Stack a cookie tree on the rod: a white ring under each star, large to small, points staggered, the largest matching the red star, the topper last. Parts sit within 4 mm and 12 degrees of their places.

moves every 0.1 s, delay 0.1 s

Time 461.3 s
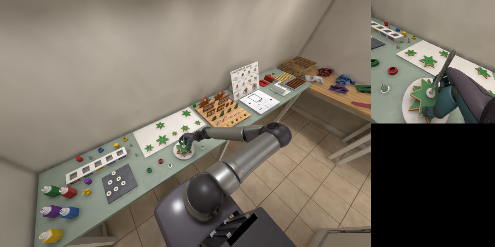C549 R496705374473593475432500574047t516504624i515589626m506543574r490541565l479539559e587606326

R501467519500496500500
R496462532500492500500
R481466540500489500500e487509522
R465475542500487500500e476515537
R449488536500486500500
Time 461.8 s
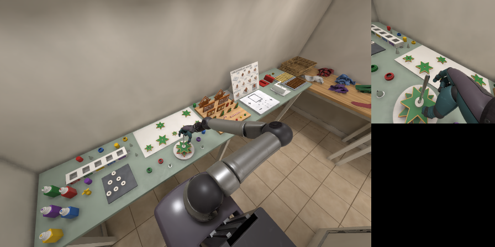C549 R495693383475593473427500568047t516504624i515589626m506543574r490540566l479539559e586604327

R440500529500485500500
R435513519500484500500
R436522513500485500500
R439531508500486500500
R445538504501488500500
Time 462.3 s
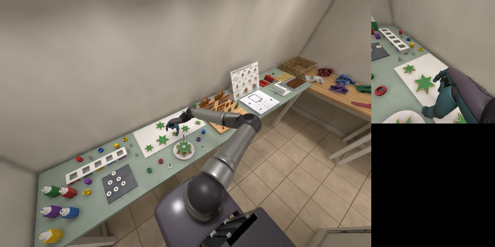C549 R474693395481593468415500552047t516504624i515589626m506543574r490540566l479539559e568614347

R456541501501490500500e458539523
R469539500501493500500
R483528499
R492516499
R498506499501499500500
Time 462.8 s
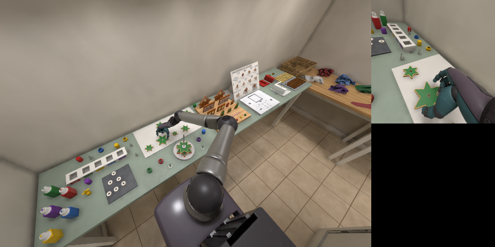C549 R454710396486593465407500537047t516504624i515589626m506543574r490540566l479539559e552628356

R500502499
R500501499
hold
hold
hold
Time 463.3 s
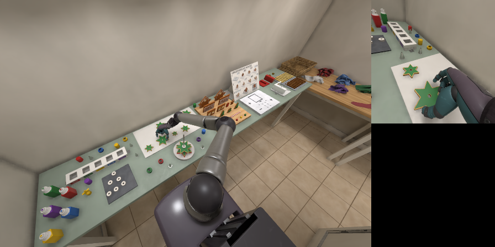C549 R453712396487593466407500536047t516504624i515589626m506543574r490540566l479539559e551630357

hold
hold
R501498499
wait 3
R500507499
R500515500500501501500
R500519500
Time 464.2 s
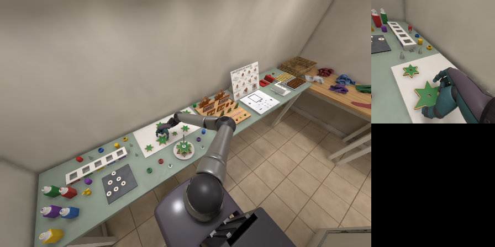C549 R453712396487593466407500537047t516504624i515589626m506543574r490540566l479539559e551630357

R500517500
R500512499500500500500
R500508499
hold
hold
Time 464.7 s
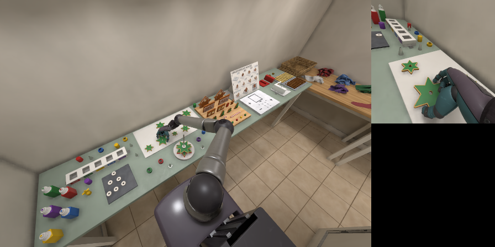C549 R453719397486593466407500537047t516504624i515589626m506543574r490540566l479539559e550635357

hold
Rt499506501i500496500
hold
Rt499506500i500496500
Rt499504500i500496500
Ri500496500
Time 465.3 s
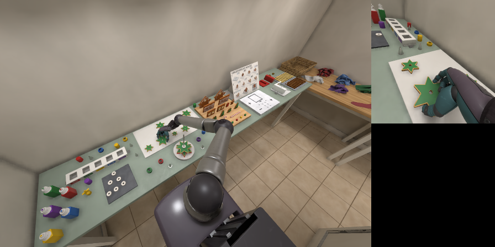C549 R453719397486593465407500537042t516507625i515585626m506543574r490540566l479539559e549635357

Rt499504500i500501500
Rt499503500i500498500
Rt499507500i500493500m500500498r500501498l500501499
Rt500511499i501488499m501500497r500500497l501500497
Rm501500497r500500497l501501497
R500499498t500513499i501489499m500500497r500500497
R500490498t500514499i501489499m500500497r500500497l501500498
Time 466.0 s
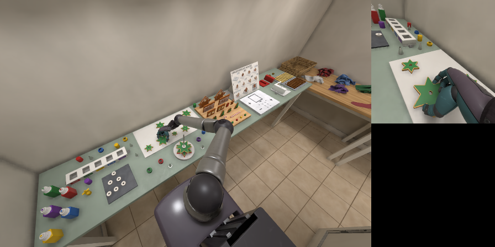C549 R453719397486593465407500537039t516509624i516582625m507543571r490540563l479539556e549635357

R502480497500501500500m500500497r500500497l500500498
R507465496500504500500m500500497r500500497l500500498e515475497
R513454493500507500500e525465492
R518444490500510500500i500488499m500500497r500501497l500501498
R522439487500512500500
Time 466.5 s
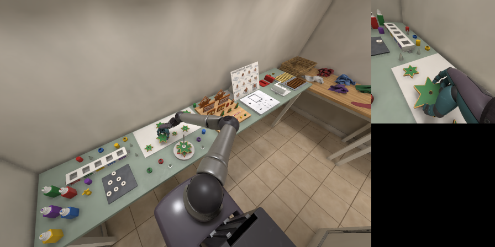C549 R455710396485593466409500541038t515510624i516582625m506543567r490540559l479540554e554627356

R525436485500515500500
R527437483500516500500m500501498r499501499l500501499
R529438482500517500500
R532440481499518500500e525435458
R537444478499518500500m500501499r500501499
